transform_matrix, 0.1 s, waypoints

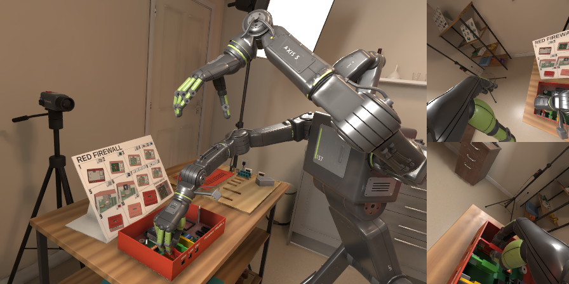R 622 57 62, 1 3 -100, 72 70 3, 5, tips 15 36 124, 23 57 125, 6 56 125, -10 43 56, -22 42 51. L 578 122 478, 0 0 -100, -100 0 0, 96, tips 15 12 123, 21 -106 124, 4 -106 125, -13 -107 122, -28 -104 102. Base. Camera 708 723 568, -25 -93 -25, -97 23 11
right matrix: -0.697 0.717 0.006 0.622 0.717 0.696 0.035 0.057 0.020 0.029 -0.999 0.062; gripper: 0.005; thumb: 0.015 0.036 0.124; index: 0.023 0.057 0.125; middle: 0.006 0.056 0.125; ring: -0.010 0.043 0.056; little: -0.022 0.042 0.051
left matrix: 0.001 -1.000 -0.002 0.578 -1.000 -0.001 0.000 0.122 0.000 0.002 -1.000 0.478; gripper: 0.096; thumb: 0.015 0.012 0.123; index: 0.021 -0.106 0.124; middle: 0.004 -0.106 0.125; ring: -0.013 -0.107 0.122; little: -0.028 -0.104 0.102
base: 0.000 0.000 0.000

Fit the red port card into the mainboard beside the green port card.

right matrix: -0.691 0.723 0.016 0.622 0.723 0.690 0.039 0.057 0.017 0.038 -0.999 0.053; gripper: 0.000; thumb: 0.018 0.057 0.116; index: 0.021 0.045 0.121; middle: 0.006 0.046 0.120; ring: -0.011 0.043 0.056; little: -0.021 0.041 0.051
left matrix: 0.001 -1.000 -0.001 0.578 -1.000 -0.001 0.001 0.121 -0.001 0.001 -1.000 0.478
